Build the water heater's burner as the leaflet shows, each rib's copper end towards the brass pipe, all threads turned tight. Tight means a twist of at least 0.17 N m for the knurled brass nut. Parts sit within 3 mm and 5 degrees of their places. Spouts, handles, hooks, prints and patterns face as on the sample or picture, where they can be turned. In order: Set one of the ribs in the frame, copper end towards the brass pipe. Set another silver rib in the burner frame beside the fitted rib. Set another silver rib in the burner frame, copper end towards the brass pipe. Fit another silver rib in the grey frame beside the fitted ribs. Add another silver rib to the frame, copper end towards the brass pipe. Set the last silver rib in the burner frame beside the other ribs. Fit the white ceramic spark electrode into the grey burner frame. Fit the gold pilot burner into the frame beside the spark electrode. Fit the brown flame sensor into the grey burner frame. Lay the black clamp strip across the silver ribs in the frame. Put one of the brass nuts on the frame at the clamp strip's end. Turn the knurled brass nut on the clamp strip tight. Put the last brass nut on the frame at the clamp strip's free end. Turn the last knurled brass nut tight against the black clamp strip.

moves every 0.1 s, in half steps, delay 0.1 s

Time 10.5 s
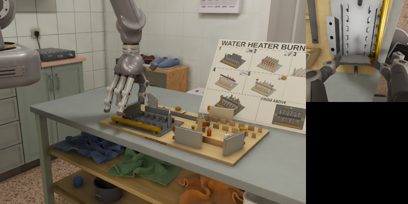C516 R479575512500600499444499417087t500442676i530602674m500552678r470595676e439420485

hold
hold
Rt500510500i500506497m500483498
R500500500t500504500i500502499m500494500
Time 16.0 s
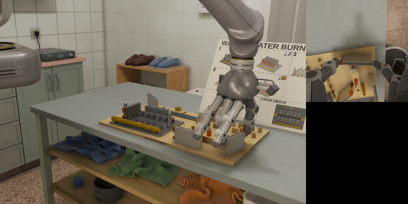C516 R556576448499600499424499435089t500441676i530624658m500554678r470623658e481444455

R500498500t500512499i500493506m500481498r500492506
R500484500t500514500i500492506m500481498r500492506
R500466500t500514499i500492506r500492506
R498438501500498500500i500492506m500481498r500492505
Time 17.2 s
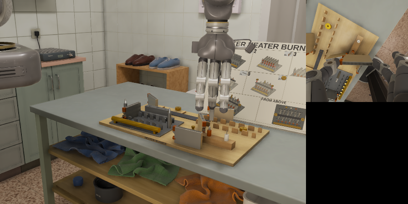C516 R537553464501600499495499400087t500442676i530601674m500552678r470596675e461420453

R441500549501412502500
R443500548501412502500
R445498547500412500500i500497501
R445498547500410500500
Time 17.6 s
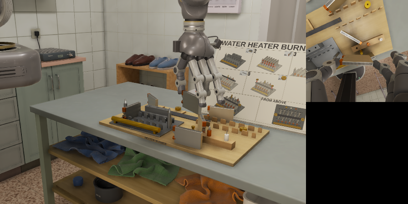C516 R524553475501600499561498421087t500442676i530597676m500553678r470595677e455415452

R445500547501410502500e486488485
R445500547501412502500e490490485
R445498547501412502500
R441498549498412501500
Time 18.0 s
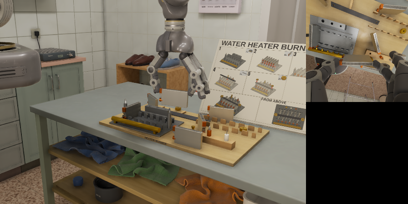C516 R512553486502600500598498479087t500442676i530594676m500552678r470595677e452413450

R438500551498412501500
R434502556501412502500
R430504558501412502500
R429512559501418502500
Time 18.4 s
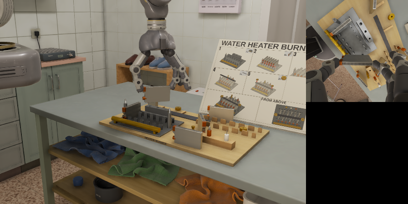C516 R496554499502600501584498554087t500442676i530594676m500552678r470595677e450411451

R432522557501430502500
R454528539500454500500
R477528519500476500500
R493516507e514510500
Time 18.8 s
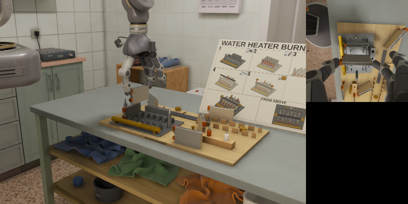C516 R485560509501600501557499582087t500442676i530594676m500552678r470595677e451413455

R500504500
hold
hold
R500510500502500499500
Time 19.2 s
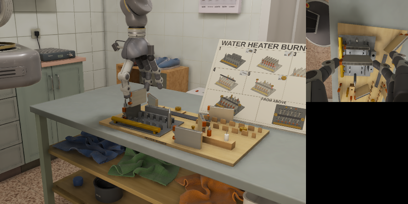C516 R485560509501600501557499582087t500442676i530594676m500552678r470595677e453414455

R500524500
R497538499503500501500
R498546501504500500500
R500542500
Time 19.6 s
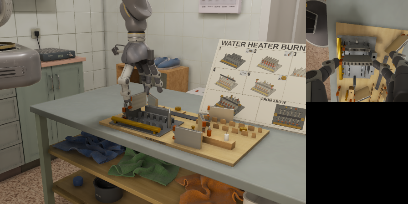C516 R485568509501600503557497582087t500442676i530594676m500552678r470595677e457418457

R499532498
R500524500
R500518500
R500510500
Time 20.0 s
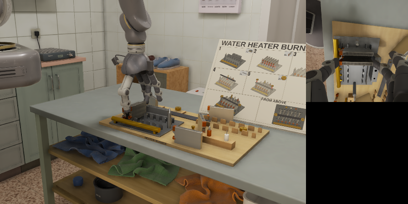C516 R485574509501600504557496582087t500442676i530594676m500552678r470595677e459421461

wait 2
R500500500t500510500m500485498
Rt500503500m500495500
Rt500499500m500501500
Rt500498500m500502500
Rt500497500m500503500
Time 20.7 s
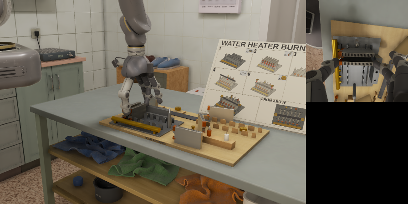C516 R485575509502600504557496582094t500439676i530594676m500556678r470595677e460421461

Rt500497501m500503500
Rt500497501
Rt500496500i500509496m500506500r500509496
Rt500495500i500519490m500509500r500517491
Ri500523486r500521487
R500496500t500498500i500518487r500517488
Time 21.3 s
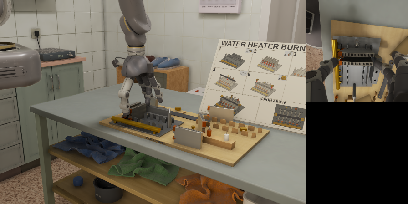C516 R485575509502600504557496582104t500435676i530607670m500562679r470607671e460421461

R499486498r500513489
R502474496500502500500t500499500i500507494r500509493
R511460484498516501500t500500499i500505496
R525450468498530501500t500502499i500504497m500497499r500503497
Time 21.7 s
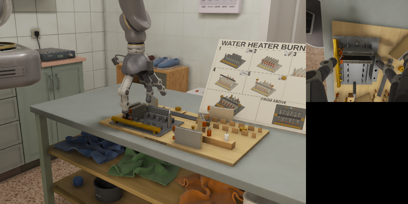C516 R485571508502600504559496581109t500433677i530622659m500565678r470623659e457418458

R543458444500548500500t500502500i500501499m500497500r500501499
R559472425500566500500t500506500i500497503m500491500r500497503
R566486418498576501500t500501500i500499500m500497500r500501500
R566494418498578501500t500506500i500497502m500491500r500497503
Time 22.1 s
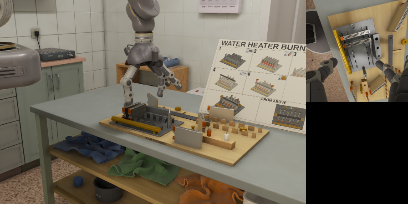C516 R496562494503600502587496550100t500436676i530623658m500559678r470624658e453414450

R564500419498580501500t500499500i500502498m500503500r500501499
R564500419498580501500t500499500r500502498e518508479
R564502419500578500500
R567506415500576500500
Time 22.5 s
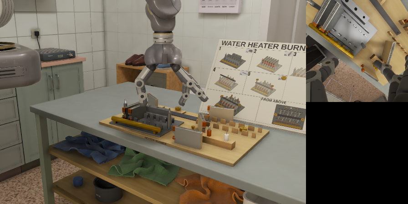C516 R510562476502600500599498489100t500436676i530624657m500560678r470623659e457415446

R561512421500562500500r500503497
R552518433500546500500
R533522458500528500500
R516522480499512498500
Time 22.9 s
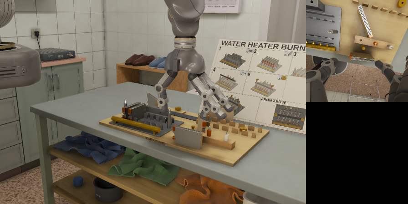C516 R523565459501600500585499447102t500436676i530625657m500561678r470622659e463420442

R504514495
hold
hold
hold
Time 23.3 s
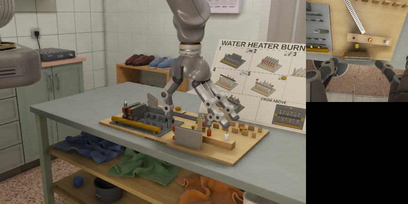C516 R524568458501600499583499445102t500436676i530625657m500561678r470622659e464421443

R500506500
R500516500
R501528502
R501534502498500501500
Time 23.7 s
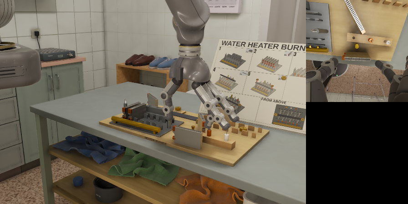C516 R524572458501600499584498445102t500436676i530625657m500561678r470622659e466423443

R502528499
R502518499t500505500m500496500r500502498
R499508498m500495500
Rt500505500
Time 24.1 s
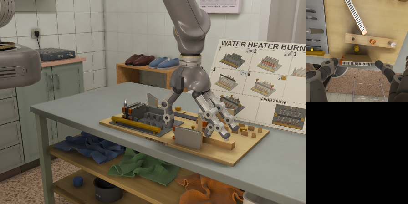C516 R524576458501600499584498445097t500439676i530625657m500559678r470622660e469426444

Rm500495500r500503497
Rt500502500m500495500
Rt500502500m500495500
Rt500498500m500501500
Rt500503500i500498502m500494500r500503497
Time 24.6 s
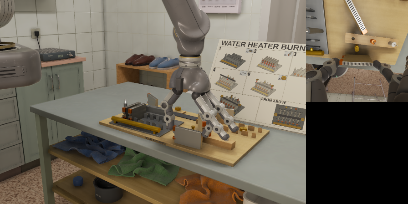C516 R524576458501600499584498445091t500440676i530625657m500555678r470621661e469426444

Rt500508500i500493506m500486499r500499500
Rt500512500m500480498r500495504
R500498500i500492506m500482498r500493505
R500486500t500514499i500492506m500481498r500495504
R498470501500496500500i500492506r500497502
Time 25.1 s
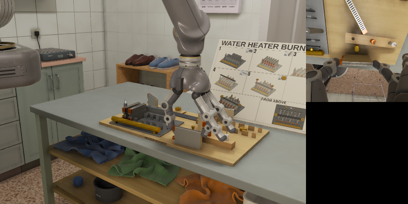C516 R524576458501600499584498445087t500441676i530616664m500552678r470611668e468425444

R494444509500482500500i500492505m500481498r500499500
R489424516500466500500i500492505
R474422533500452500500i500492505m500480498r500496502
R461434551500440500500i500492505r500493504
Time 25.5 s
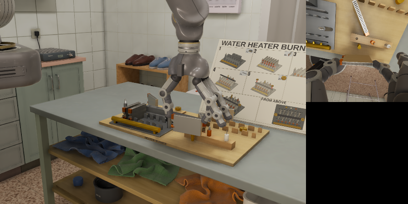C516 R522562461502600499592498462087t500442676i530607670m500552678r470608670e458416442

R451454569501430502500i500492504r500492504
R443474581499422503500e473482503
R438490585498420501500i500496502r500495502e483490506
R437496587500420500500i500496502r500495502
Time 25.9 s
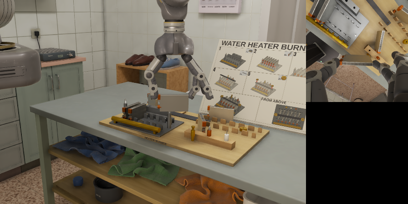C516 R510553477502600500598498518087t500442676i530598675m500552678r470600674e451411443

R435502588501420502500
R435506588501424502500
R441516583501438502500
R450524570501454502500
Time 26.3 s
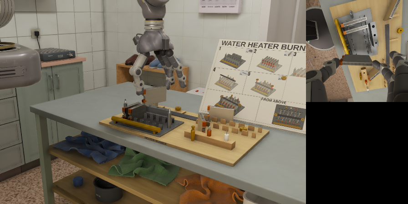C516 R496554497502600501571498571087t500442676i530595676m500552678r470596676e451412449

R469528544501472502500
R486526519500488500500
R496514505
hold
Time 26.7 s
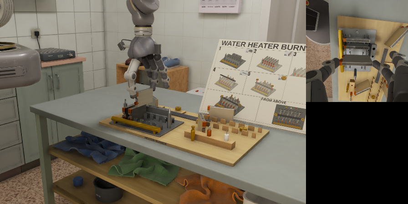C516 R490560505501600501556499583087t500442676i530595677m500552678r470595676e454415453

R501498497503500501500
R501500497
hold
hold
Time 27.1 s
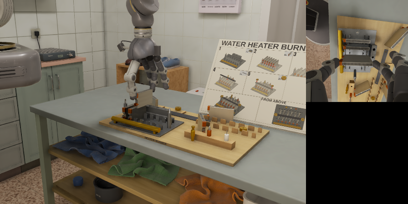C516 R490560505501600502556498583087t500442676i530595677m500552678r470595676e454415452

R498510501
R498524501
R500538500499500498500
R500546500501500497500
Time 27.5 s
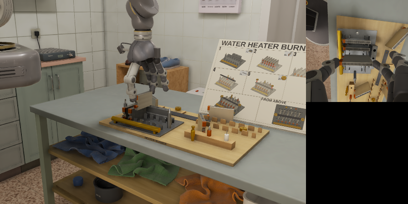C516 R490565505501600502556498583087t500442676i530595677m500552678r470595676e457417455

R497542499
R499530498
R500524500
R500520500
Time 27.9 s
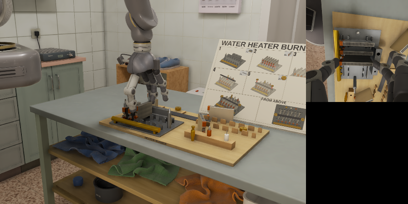C516 R490573505502600502556497583087t500442676i530595677m500552678r470595676e460421459

hold
R500502500
hold
hold
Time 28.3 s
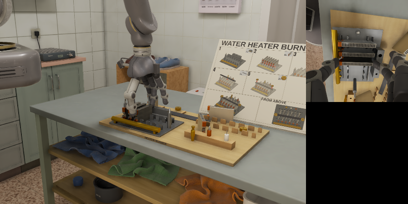C516 R490575505502600502556497583087t500442676i530595677m500552678r470595676e461422459

Rt500510500m500485499
Rt500503500m500495500
Rt500499500m500501500
Rt500498500m500502500
Rt500497500m500503500
Rt500497501m500503500
hold
Rt500496500i500510495m500507500r500510495
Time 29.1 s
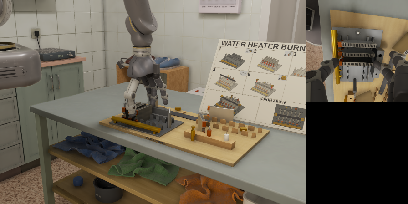C516 R490575505502600502556497583095t500437676i530595677m500556678r470595676e461422459

Rt500495500i500517491m500509500r500519489
Ri500523486r500520488
R500498500t500498500i500519487r500518488
R500486500i500511492r500511492
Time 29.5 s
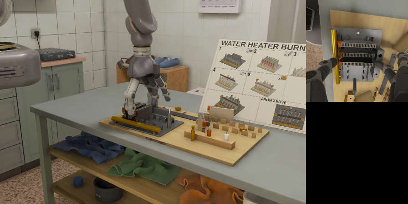C516 R490574505502600502556497583108t500433677i530619662m500565678r470619662e461422459

R504472500500504500500i500507494r500507494
R520456502500514500500t500500499i500504496r500504497
R543450504498524501500t500502499i500503497m500497500r500503497
R575460507498540501500m500496500r500501499
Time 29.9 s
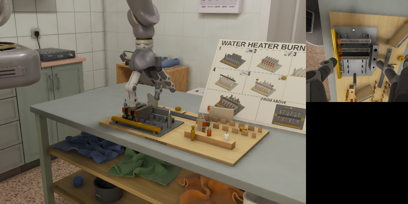C516 R495566506502600501565497576108t500433676i530623658m500564678r470624658e458418456

R601474509500556500500t500506500i500497502m500490500r500496503e525520498
R612488509500566500500t500501500i500501500m500497500r500501500
R617496509500570500500t500506500i500497502m500491500r500498502
R616498511500574500500t500499500i500503498m500504500r500502498
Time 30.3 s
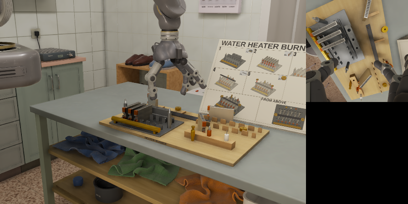C516 R522562508501600500595499530095t500437676i530622659m500556678r470623659e465425458

R615500512500574500500
R615502510502570499500t500498500r500502498
R614504508501566497500
R605512509501554497500
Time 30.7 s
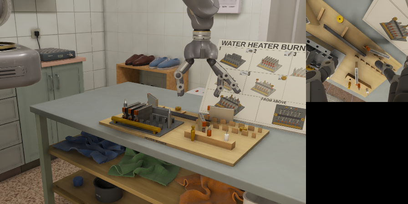C516 R545563509500600499598499481102t500436676i530625657m500561678r470624657e474440466

R589520510501538497500
R558524506501522497500
R527522502501510497500
R510512501
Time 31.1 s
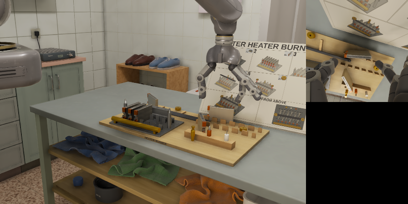C516 R558567511500600499592499461102t500436676i530625657m500561678r470624657e481453469

R503502501501500497500
hold
hold
R500508500
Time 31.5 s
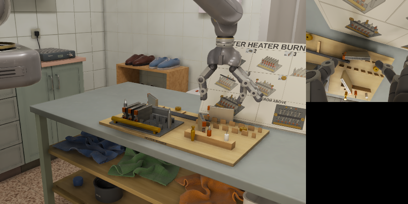C516 R559568511501600499592498461102t500436676i530625657m500561678r470624657e481453470

R502518499
R502528499
R500534500500502500500
R500528500
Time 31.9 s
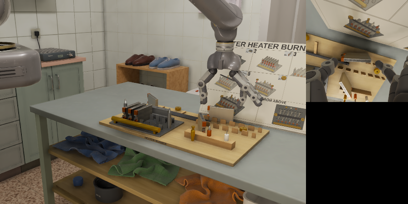C516 R559573511501600499592499461102t500436676i530625657m500561678r470624657e482456470

R500518500t500507500m500496500
R500508500t500508500m500495500
Rt500506500m500495500
Rt500502500m500495500
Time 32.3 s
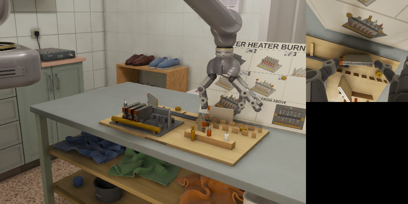C516 R559576511501600499592499461092t500442676i530625657m500557678r470624657e483458471

Rt500496500m500495500
Rm500499500
Rt500502500i500499501m500494500r500498502
Rt500508500i500495504m500487499r500495505
Rt500513500i500491508m500481499r500493506
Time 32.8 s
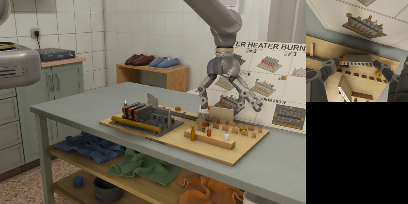C516 R559576511501600499592499461089t500440676i530623658m500553678r470623658e483458470

Rr500492506
R500496500t500514499i500492506m500481498r500492506
R500484500i500492506r500492506
R500464500i500492506r500492505
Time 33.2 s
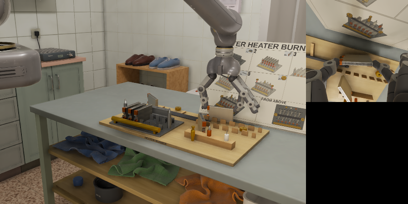C516 R559574511501600499592499461087t500442676i530612667m500552678r470612667e482457470

R499438498500498500500i500492505r500492505e489464486
R492420498500494500500i500496503r500492505
R471422495500482500500r500492505
R442438492500466500500i500498501r500492505
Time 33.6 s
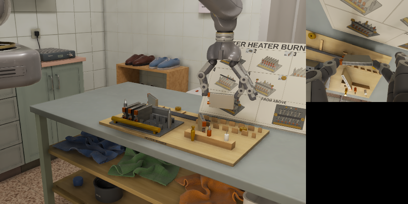C516 R556559510502600500594498467087t500442676i530608671m500552678r470604672e478446467

R413460486500448500500i500500499m500480498r500494503
R389476483498432501500
R379490482499422503500
R375496482499414503500r500498501
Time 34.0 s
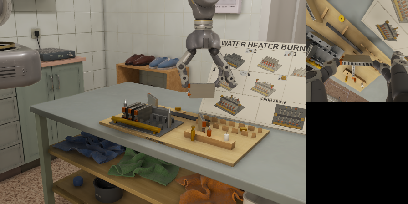C516 R533553507502600501599497516087t500442676i530602674m500552678r470598675e467427459

R374500481498412501500
R374504481498418501500e458454460
R382512482499430503500
R398522484499444503500
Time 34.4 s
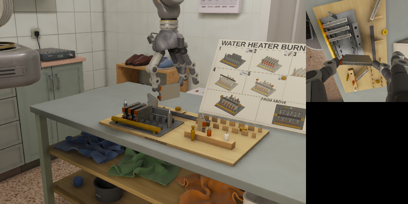C516 R506554503502600502570497571087t500442676i530602674m500552678r470596676e456416451

R430528490498464504500
R465530496499484503500
R490520499499494503500
hold
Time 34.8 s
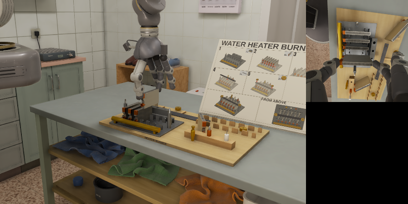C516 R496560501501600501556499583087t500442676i530602674m500552678r470596676e455415451

hold
R498498501500502500500
R500500500
hold
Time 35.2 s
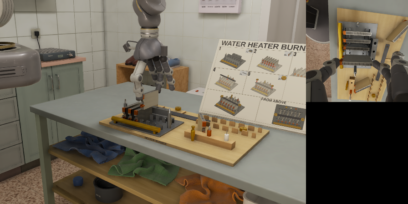C516 R495560501501600501556499583087t500442676i530602674m500552678r470596676e456415451

hold
R500510500
R499522498502500499500
R499536498
R499546498
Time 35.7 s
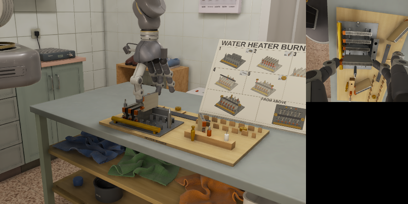C516 R495564501501600502556498583087t500442676i530602674m500552678r470596676e458417452

R500544500
R501532502
R500524500
R499520498
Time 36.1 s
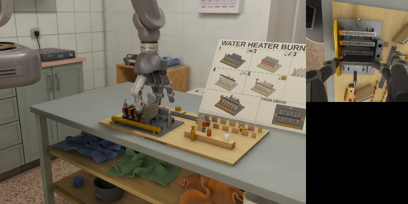C516 R495573501501600502556498583087t500442676i530602674m500552678r470596676e462422456

R500512500
hold
hold
hold
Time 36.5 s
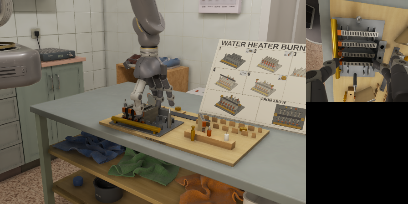C516 R495575501501600502556498583087t500442676i530602674m500552678r470596676e463423457

Rt500507500i500504498m500489499
Rt500501500i500501500m500499500
Rt500499500m500501500
Rt500497500m500502500
Rt500496500m500503500
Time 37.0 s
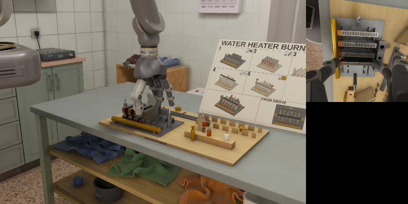C516 R495575501501600502556498583091t500440676i530601675m500555678r470596676e463423456

R500502500t500492500i500506496m500510500r500507497
Rt500492500i500508495m500510500r500517491
Rt500495500i500514490r500521487
Rt500498500i500519486r500515489
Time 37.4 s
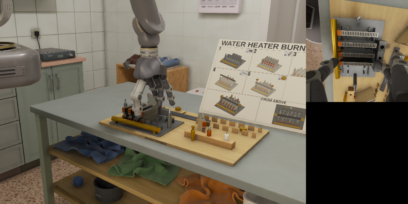C516 R495575501501600502556498583107t500434676i530606672m500564678r470611668e463423457

Rr500509492
Ri500513490r500509492
Ri500506495r500510491
Ri500505496
